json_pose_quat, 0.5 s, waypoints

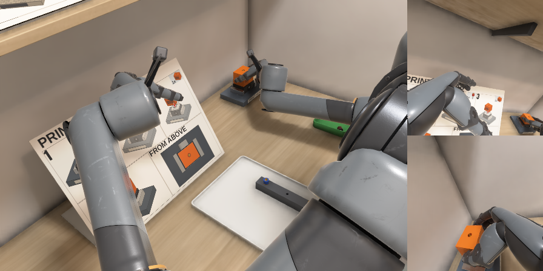R 659 -380 78, 83 0 -56, -1 -100 0, 50, tips 18 9 124, 26 76 124, 6 76 124, -14 43 56. L 557 106 308, 16 -81 -56, -99 -16 -5, 96, tips 17 13 122, 29 -106 123, 6 -107 125, -18 -107 121. Base. Camera 56 504 684, 53 -57 -63, -77 -63 -7
{"right": {"position": [0.659, -0.380, 0.078], "rotation": [0.000, 0.883, -0.003, 0.469], "gripper": 0.050, "thumb": [0.018, 0.009, 0.124], "index": [0.026, 0.076, 0.124], "middle": [0.006, 0.076, 0.124], "ring": [-0.014, 0.043, 0.056]}, "left": {"position": [0.557, 0.106, 0.308], "rotation": [0.287, 0.665, -0.581, 0.371], "gripper": 0.096, "thumb": [0.017, 0.013, 0.122], "index": [0.029, -0.106, 0.123], "middle": [0.006, -0.107, 0.125], "ring": [-0.018, -0.107, 0.121]}, "base": [0.000, 0.000, 0.000]}

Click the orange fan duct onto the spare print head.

{"right": {"position": [0.662, -0.380, 0.078], "rotation": [0.000, 0.882, -0.001, 0.471], "gripper": 0.060, "thumb": [0.018, 0.004, 0.123], "index": [0.027, 0.084, 0.124], "middle": [0.006, 0.083, 0.124], "ring": [-0.014, 0.042, 0.058]}}
